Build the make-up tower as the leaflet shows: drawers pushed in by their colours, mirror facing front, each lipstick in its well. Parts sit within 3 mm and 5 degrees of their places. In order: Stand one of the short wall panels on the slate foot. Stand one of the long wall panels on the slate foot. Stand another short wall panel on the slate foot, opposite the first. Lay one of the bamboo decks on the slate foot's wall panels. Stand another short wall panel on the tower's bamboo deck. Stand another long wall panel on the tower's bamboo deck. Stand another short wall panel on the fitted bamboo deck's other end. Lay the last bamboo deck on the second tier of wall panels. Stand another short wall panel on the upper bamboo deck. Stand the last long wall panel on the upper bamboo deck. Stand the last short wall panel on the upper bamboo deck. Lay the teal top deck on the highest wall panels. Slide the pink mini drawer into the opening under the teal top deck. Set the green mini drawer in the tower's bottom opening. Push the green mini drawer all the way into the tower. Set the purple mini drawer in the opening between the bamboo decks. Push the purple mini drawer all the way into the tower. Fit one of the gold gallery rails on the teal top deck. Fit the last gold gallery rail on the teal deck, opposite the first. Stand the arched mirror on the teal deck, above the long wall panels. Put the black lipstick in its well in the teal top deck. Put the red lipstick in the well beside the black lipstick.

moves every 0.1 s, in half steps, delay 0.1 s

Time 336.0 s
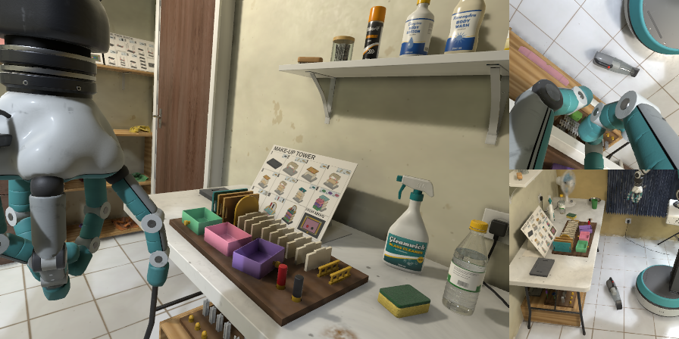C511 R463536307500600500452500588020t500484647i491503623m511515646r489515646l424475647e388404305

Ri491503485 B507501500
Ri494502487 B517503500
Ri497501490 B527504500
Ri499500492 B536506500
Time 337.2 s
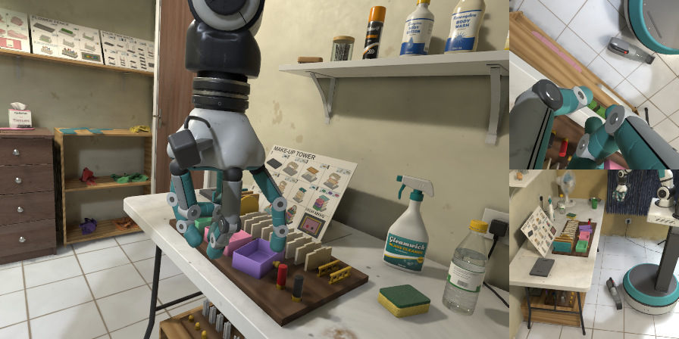C511 R493536330500600500452500588020t500484647i480507593m511515646r489515646l424475647e418404328

hold
hold
hold
hold
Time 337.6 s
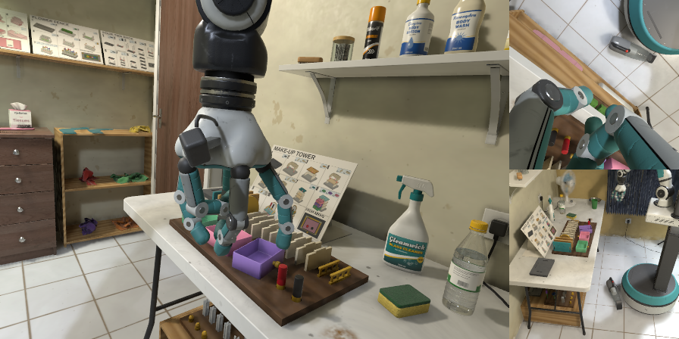C511 R494536331500600500452500588020t500484647i480507593m511515646r489515646l424475647e419403329

hold
hold
hold
hold
R499506498e500508500
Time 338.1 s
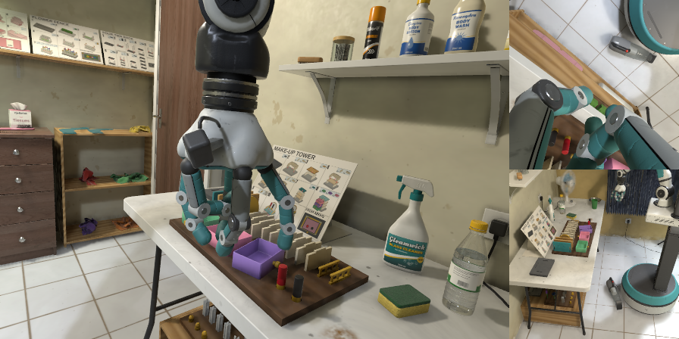C511 R494536331500600500452500588020t500484647i480507593m511515646r489515646l424475647e420404329

R499520498e500520500
R499532498e500534500
R499542498e503542500
R497550500e506546500
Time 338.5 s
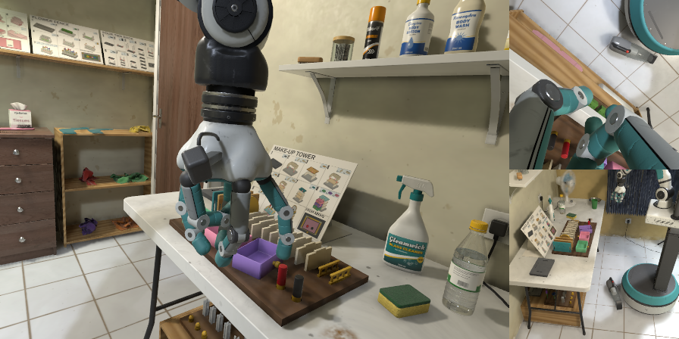C511 R494540331500600500452500588020t500484647i480507593m511515646r489515646l424475647e420408329

R497548500e506544500
R499542498e503542500
R499538498e500540500
R499538498e500540500
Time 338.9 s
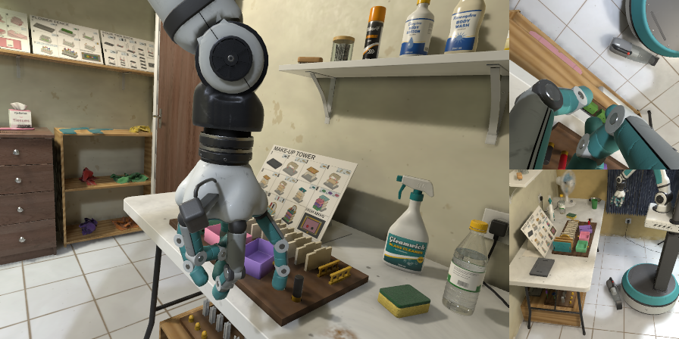C511 R494551331500600500452500588020t500484647i480507593m511515646r489515646l424475647e421417329

R499536498e498540501
R499538498e500540500
R499536498e497540500
R499538498e497540500
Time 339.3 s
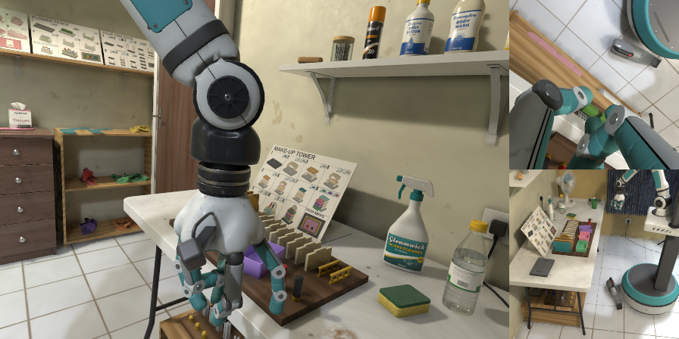C511 R494559331500600500452500588020t500484647i480507593m511515646r489515646l424475647e421426329

R499536498e497540500
R497530500e494538500
R497516500e492526499
hold
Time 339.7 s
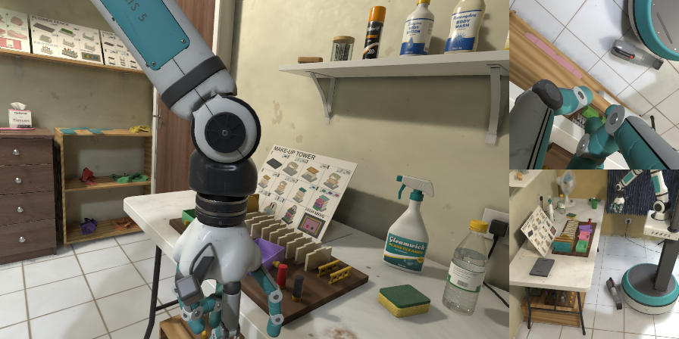C511 R494568331500600500452500588020t500484647i480507593m511515646r489515646l424475647e420435329

R499500498
hold
hold
hold
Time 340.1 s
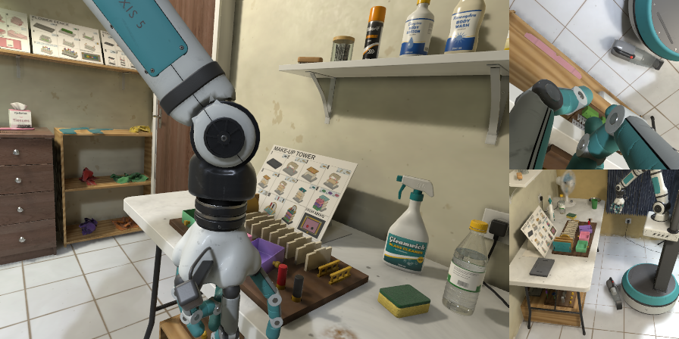C511 R494568331500600500452500588020t500484647i480507593m511515646r489515646l424475647e420436329

R511500522500498500500
R526500546502494499500
R540502571502492499500
R552502588502492496500
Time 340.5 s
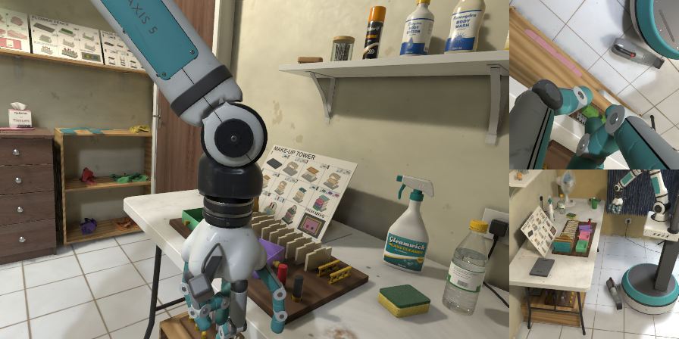C511 R497568336500600500450500587020t500484647i480507593m511515646r489515646l424475647e422437331

R556504599503490495500
R557504604503490495500
R560504607505490493500
R562504605506490492500
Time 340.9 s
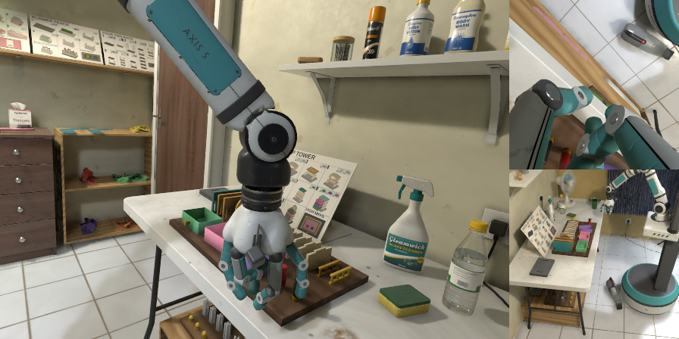C511 R509569357503600501444501583020t500484647i480507593m511515646r489515646l424475647e430443339

R562504605505492490500
R562504605505494490500
R562504605508496491500
R560506604508496491500
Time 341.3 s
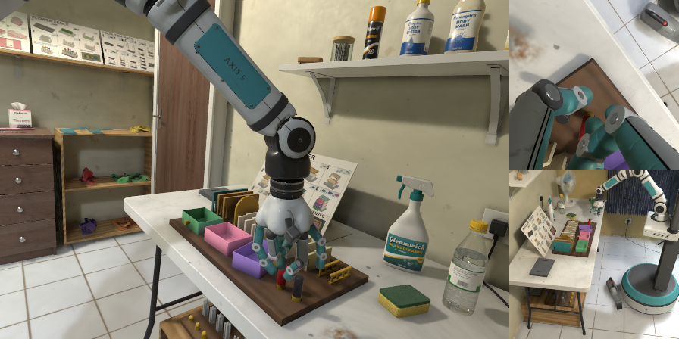C511 R523571381508600504439502579020t500484647i480507593m511515646r489515646l424475647e439451348

R560506604509496489500
R562506605509496489500
R563506604511498488500
R560510601511500488500
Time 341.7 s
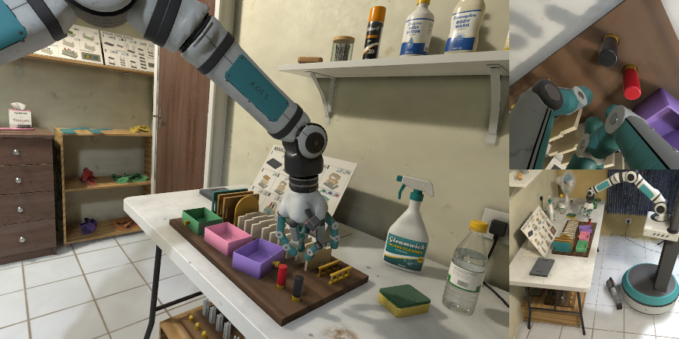C511 R537572404514598510437501578020t500484647i480507593m511515646r489515646l424475647e446463358

R554510591511500488500
R545512577511502488500
R534512555509502492500
R524514534506502495500
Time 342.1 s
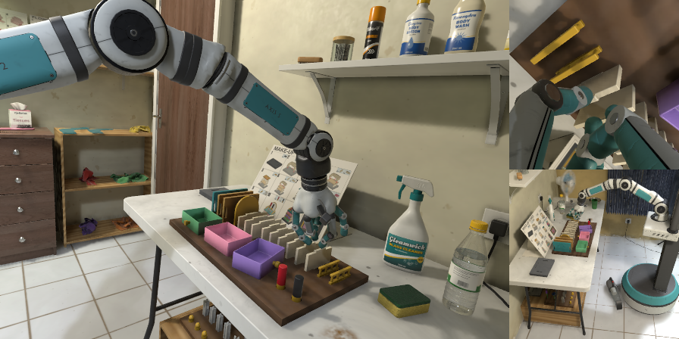C511 R549575425522596517437501578020t500484647i480507593m511515646r489515646l424475647e452478367

R513508515
hold
hold
hold
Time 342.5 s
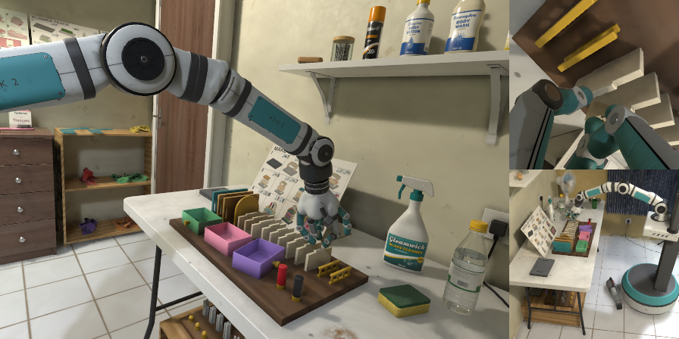C511 R552577430524595519438500578020t500484647i480507593m511515646r489515646l424475647e454484369

hold
hold
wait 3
R502508496
R502518496502500499500
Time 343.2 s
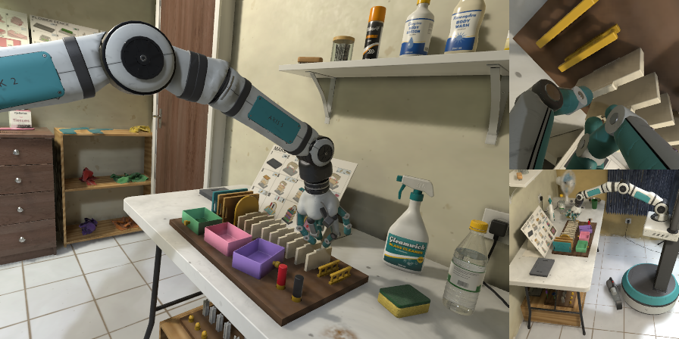C511 R552577430524595519438500578020t500484647i480507593m511515646r489515646l424475647e454484369

R502522496
R500518497
R497516497
R499514498
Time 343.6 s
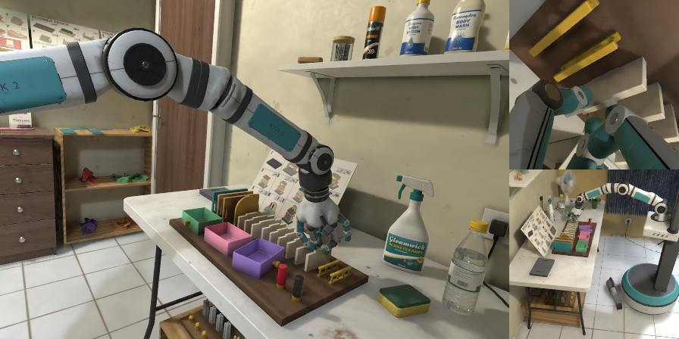C511 R553582430525595519438500578020t500484647i480507593m511515646r489515646l424475647e454486369

R499510498
R499506498
hold
hold
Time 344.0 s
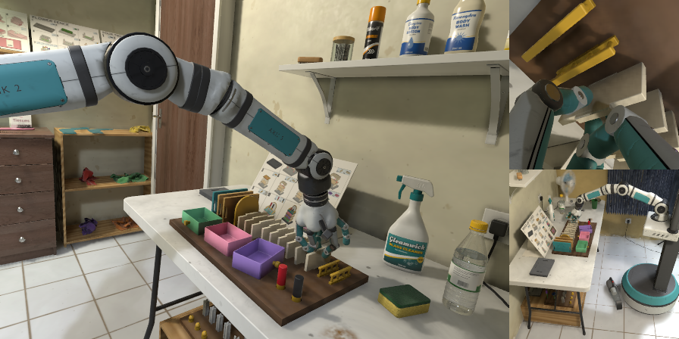C511 R553585430524595519438500578020t500484647i480507593m511515646r489515646l424475647e455488370

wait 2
Rt500506500m497497500r503497500
hold
Rm497497500r503497500
Rm498497500r502497500
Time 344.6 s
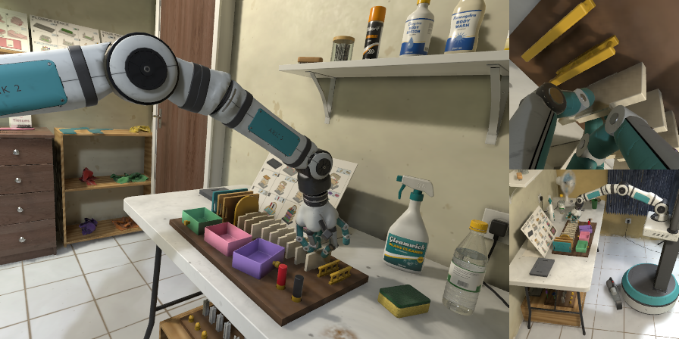C511 R553585430525595519438500578016t500487647i480507593m510514646r490514646l424475647e455488370

Rm498496500r502496500
hold
Rt500502499m498496499r502496499
Rm498497499r502497499
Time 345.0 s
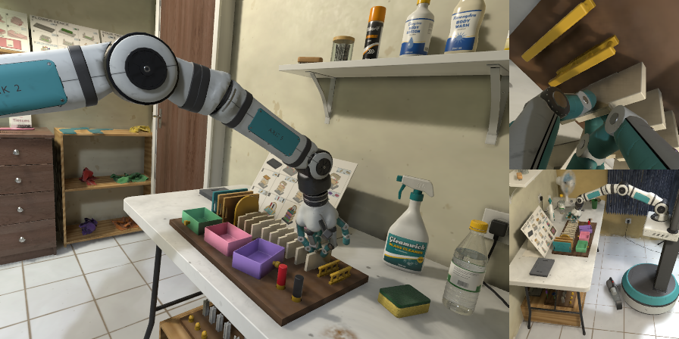C511 R553584430525595519438500578009t500489647i480507593m508511647r492511647l424475647e455488370

Rt500503498m497497499r503497499
Rt500504498
hold
Rt500505498m498497499r502497499
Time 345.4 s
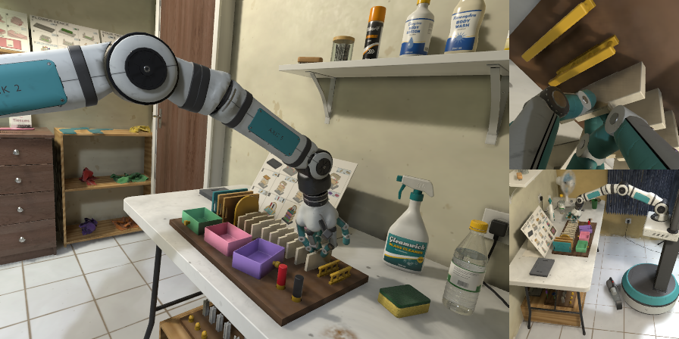C511 R553584430525595519438500578008t500489647i480507593m507510648r493510648l424475647e455488370

R500496497
R500484497
R497470497
R491454492
R480444486500500503500
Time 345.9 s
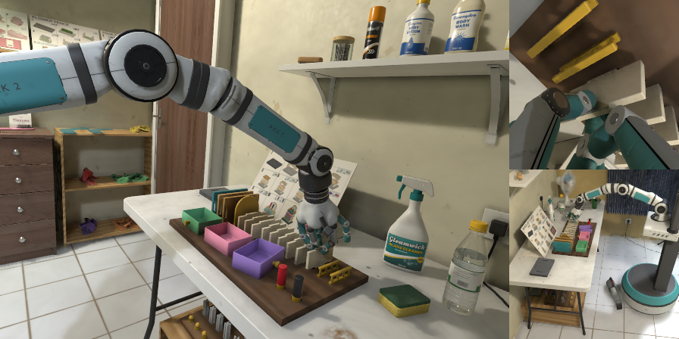C511 R553581430525595519438500578008t500489647i480507593m507510648r493510648l424475647e454486369

R466436479
R455438473498500504500
R458448473
R469464479497500503500
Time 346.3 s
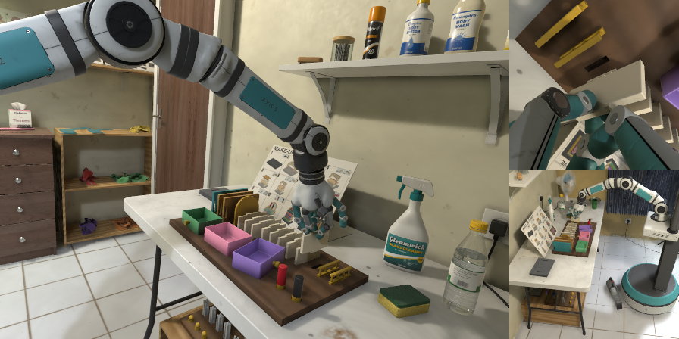C511 R546569426523595519438499579008t500489647i480507593m507510648r493510648l424475647e449472366

R482482489
R493492495
hold
hold
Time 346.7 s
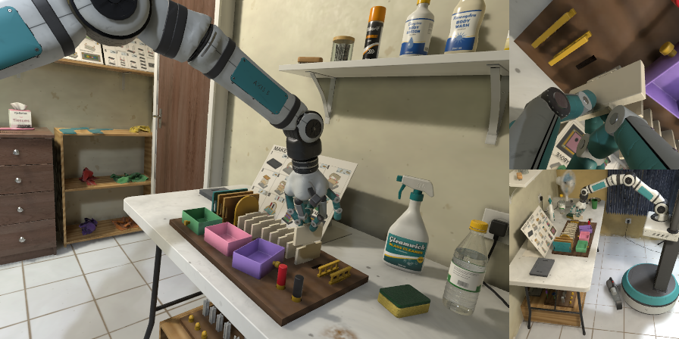C511 R542565423522596518438500579008t500489647i480507593m507510648r493510648l424475647e446466364

R500498497501500502500 B499501499
B496504498
B492509496
B488514493
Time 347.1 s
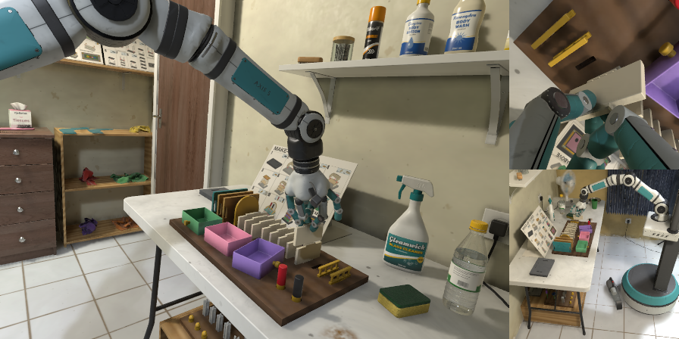C511 R542565423521596518438499579008t500489647i480507593m507510648r493510648l424475647e445467364

B484519491
R497498500 B480524489
B476528487
B473532485
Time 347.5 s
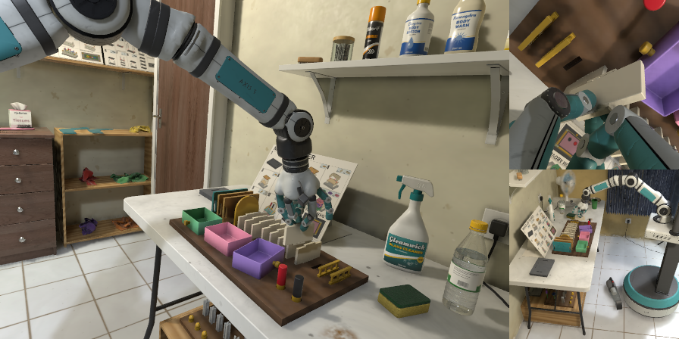C511 R534565422522596518440499580008t500489647i480507593m507510648r493510648l424475647e437467366

B470536483
B467539481
B465541480
B463544479
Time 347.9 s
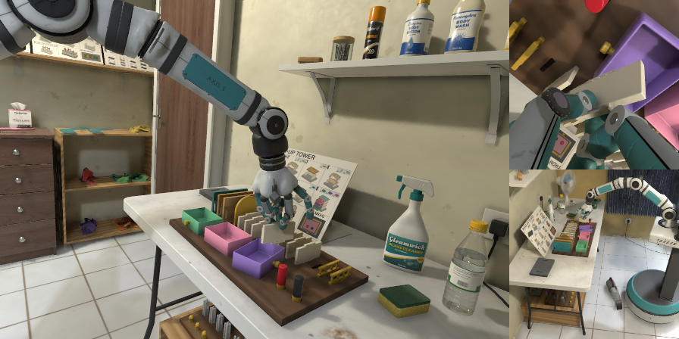C511 R521565421523596516445499583008t500489647i480507593m507510648r493510648l424475647e420467370

B462546478
B460548477
B459549477
B459549477
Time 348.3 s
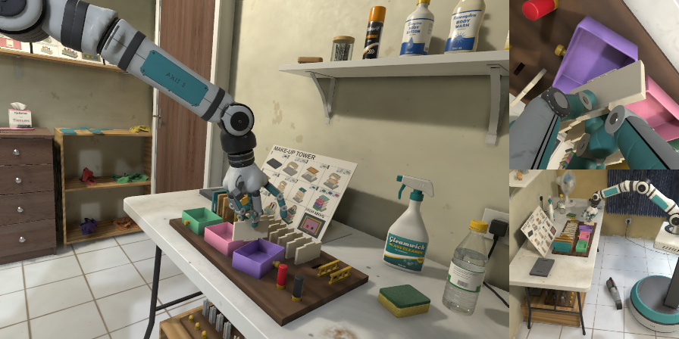C511 R503565421524596515450499587008t500489647i480507593m507510648r493510648l424475647e400467377

B459549476
B460548476
B461547477
B462546479
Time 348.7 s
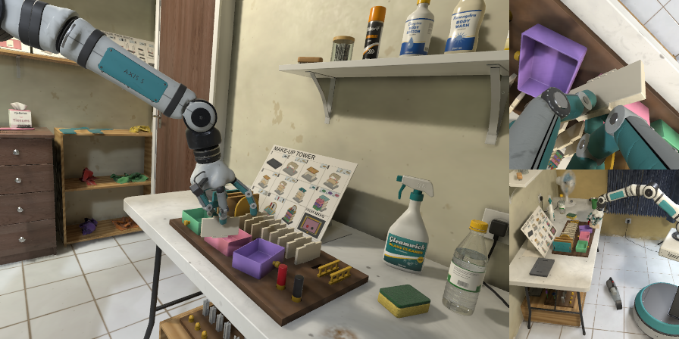C511 R484565422525596513457499590008t500489647i480507593m507510648r493510648l424475647e378467385

B463544479
B465541480
B468538482
B471535484
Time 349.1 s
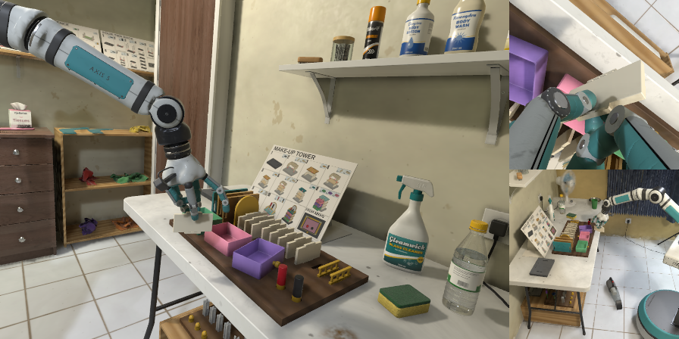C511 R467565424526596511462499593008t500489647i480507593m507510648r493510648l424475647e359467394

B474531485
B477527487
B480523489
B484518491
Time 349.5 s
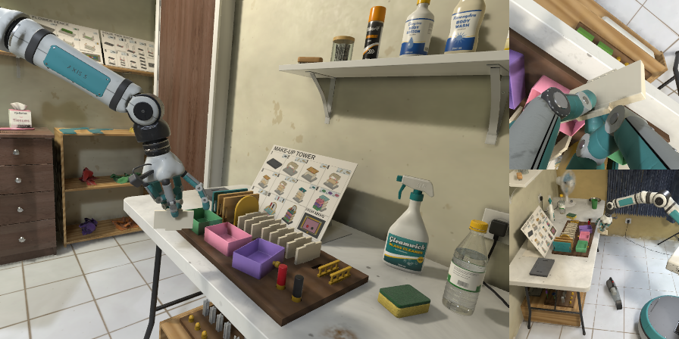C511 R456565426526596510467499594008t500489647i480507593m507510648r493510648l424475647e346467401

B489513493
B493508496
hold
hold
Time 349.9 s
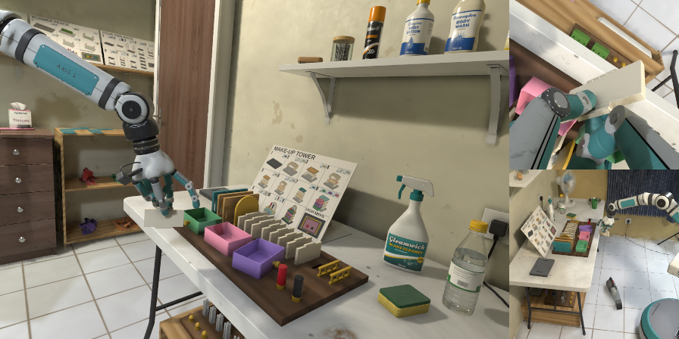C511 R450565427526596510469499595008t500489647i480507593m507510648r493510648l424475647e340467404

hold
hold
hold
B501501500
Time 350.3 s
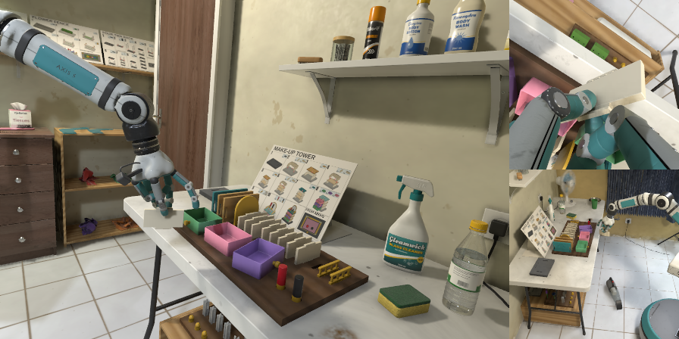C511 R450565427526596510469499595008t500489647i480507593m507510648r493510648l424475647e340467404

B505505498
B511512496
B517519495
B523525493
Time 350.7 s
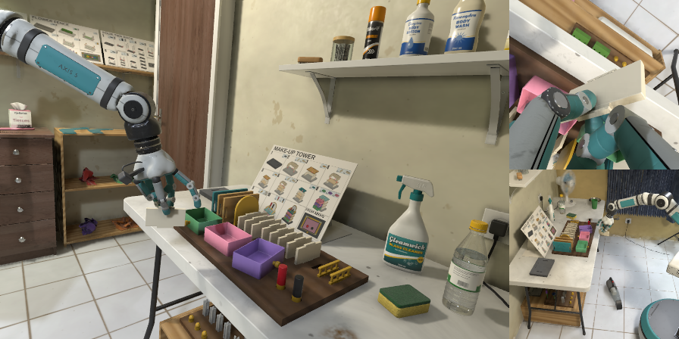C511 R451564427527596510469499595008t500489647i480507593m507510648r493510648l424475647e342467407

B528531491
B533536490
B537540489
B541544487
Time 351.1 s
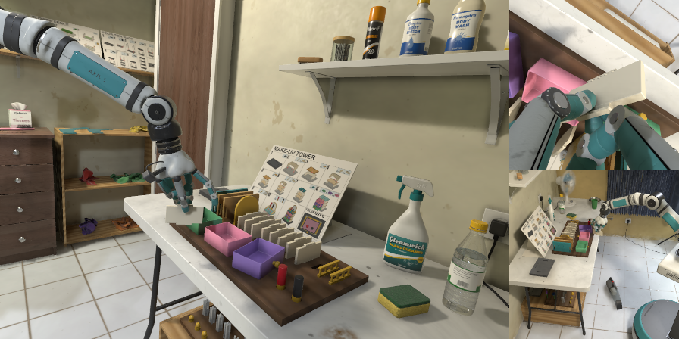C511 R463565438527596509472499596008t500489647i480507593m507510648r493510648l424475647e352467419

B544547486
R499498498 B546550486
B547551486
B547551485
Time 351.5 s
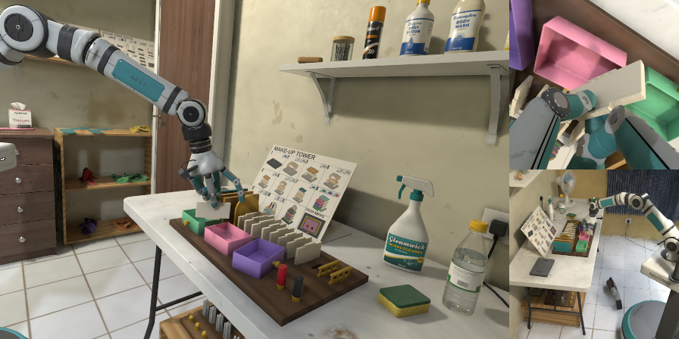C511 R481565452527596508475499597008t500489647i480507593m507510648r493510648l424475647e369467437

B547551485
B546550486
B544548486
B542545487
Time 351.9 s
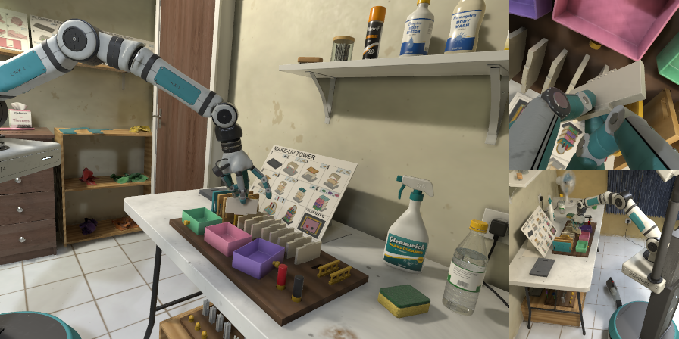C511 R500565467527596507480499598008t500489647i480507593m507510648r493510648l424475647e388467457

B538541488
B534536490
B529531491
B524526492
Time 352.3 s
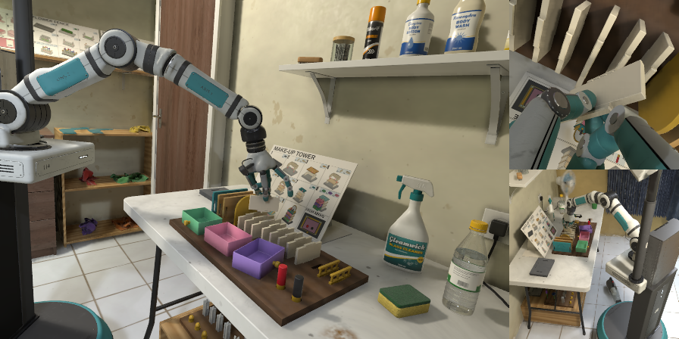C511 R517565478527596506483499599008t500489647i480507593m507510648r493510648l424475647e405467472

B518520494
B512514496
B506507498
hold
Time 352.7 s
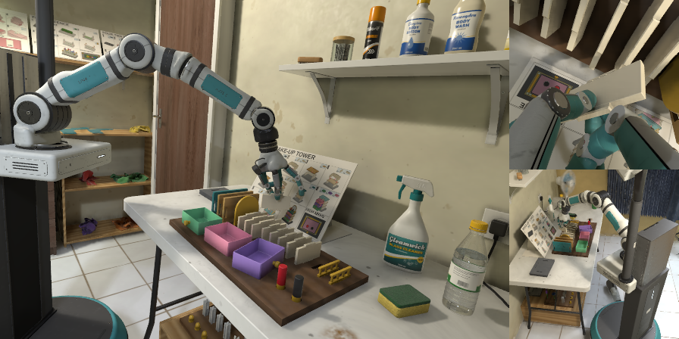C511 R526565483528596505485499599008t500489647i480507593m507510648r493510648l424475647e413467479

hold
hold
hold
hold
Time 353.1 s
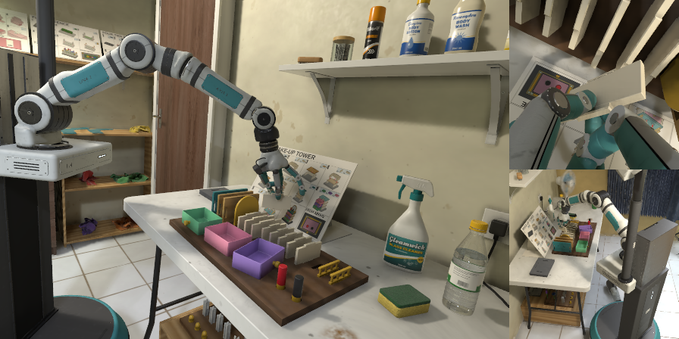C511 R526564483528596505485499599008t500489647i480507593m507510648r493510648l424475647e413467480

hold
hold
R486478515500498497500
R475460535502496496500
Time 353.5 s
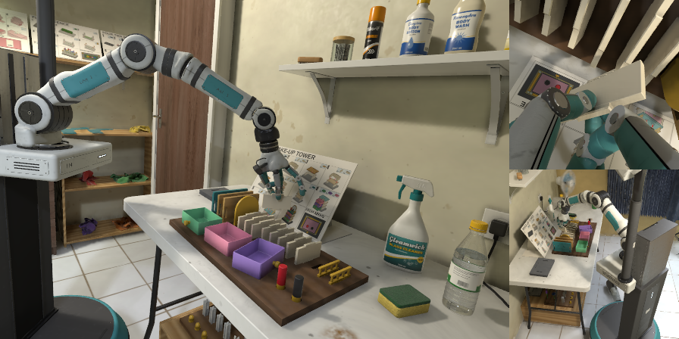C511 R526564483528596505485499599008t500489647i480507593m507510648r493510648l424475647e413467480

R460446558502494496500
R449446576502492496500
R442452592502488496500
R436460600503486497500
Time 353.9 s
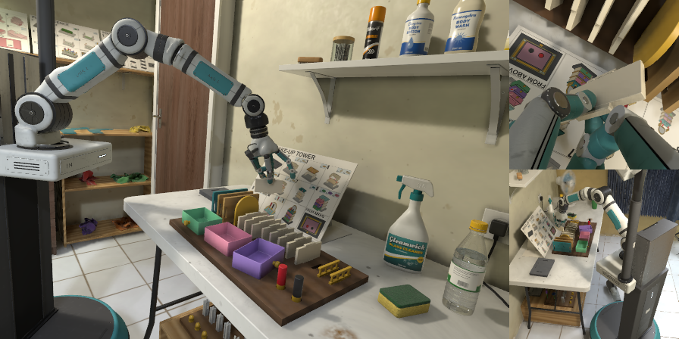C511 R517554498531595508480499598008t500489647i480507593m507510648r493510648l424475647e405456484

R433470603503486497500
R431480604503486497500
R430490605504484499500
R431496607504482499500
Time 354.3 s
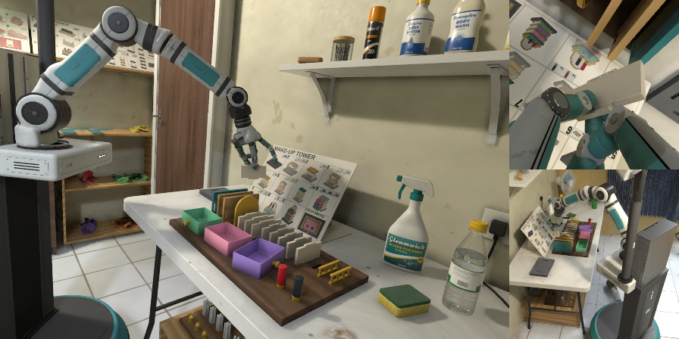C511 R503548521532594513469498595008t500489647i480507593m507510648r493510648l424475647e394447491

R430504605503482500500
R431512604503482500500
R433520606503482500500
R433526603503482503500
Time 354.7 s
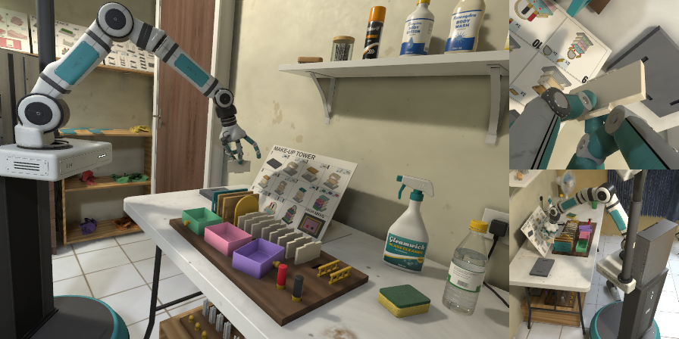C511 R488550545531593518457496590008t500489647i480507593m507510648r493510648l424475647e386443498

R434534601503482503500
R434542599503482503500
R437552596501484502500
R442558589500486503500
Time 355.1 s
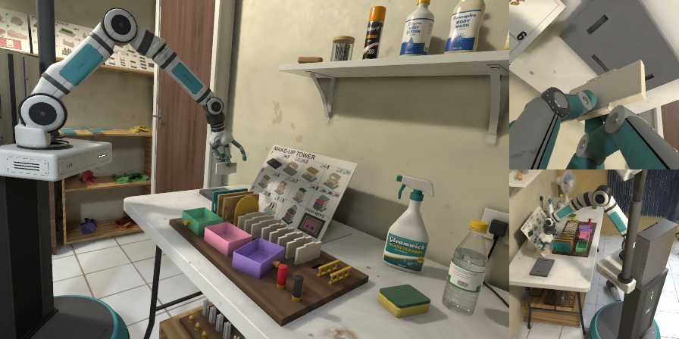C511 R474559567526594523446495584008t500489647i480507593m507510648r493510648l424475647e384444506

R450564577501486504500
R460562561501490504500
R473552539500494503500
R483538523500496503500
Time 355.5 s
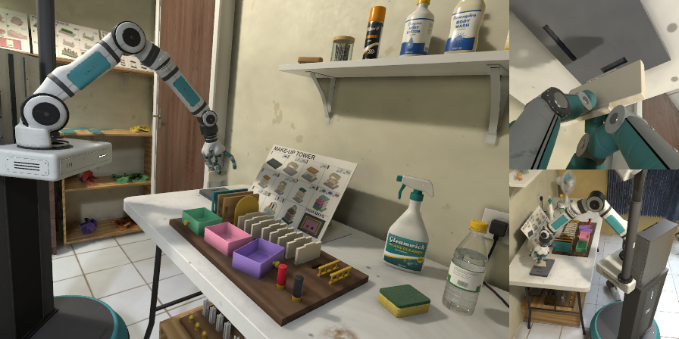C511 R464573583522595524439494579008t500489647i480507593m507510648r493510648l424475647e387451516

R491520508
hold
hold
hold
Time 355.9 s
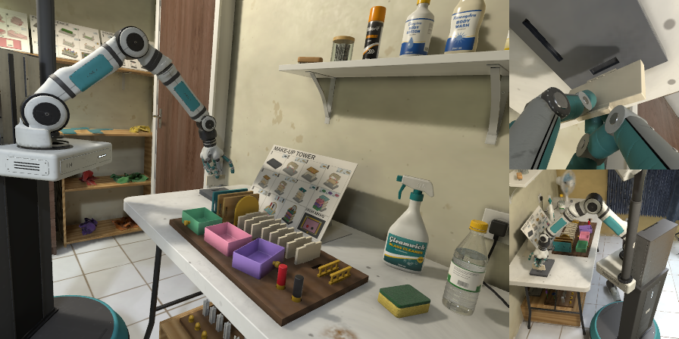C511 R463577585520595524438493578008t500489647i480507593m507510648r493510648l424475647e388453519

R500504500
R502512499500498500500
R502514499
R502512499500498500500
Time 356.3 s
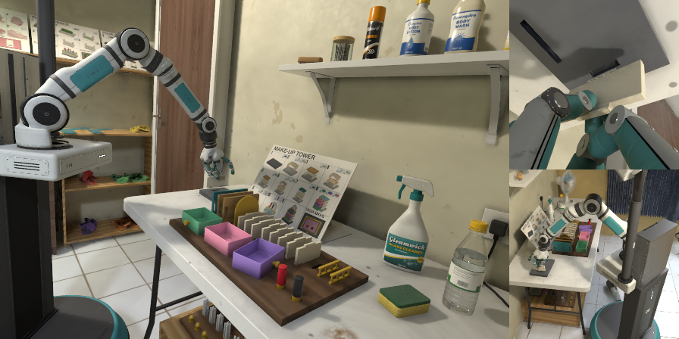C511 R463579585520595524437493578008t500489647i480507593m507510648r493510648l424475647e389454520

R499510498
R499508498
R499506498
R499506498
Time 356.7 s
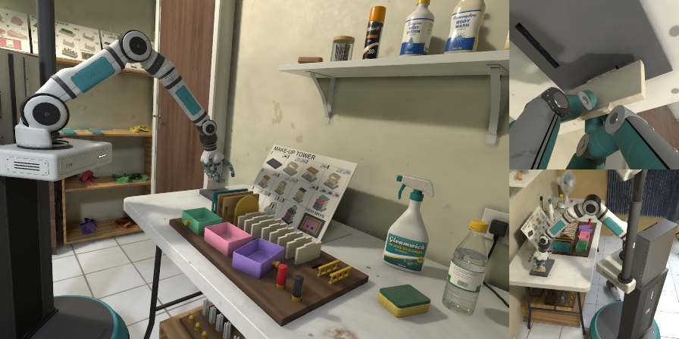C511 R463582586520595524437493577008t500489647i480507593m507510648r493510648l424475647e390456521

R497506497
R499504498
R499502498
R499502498
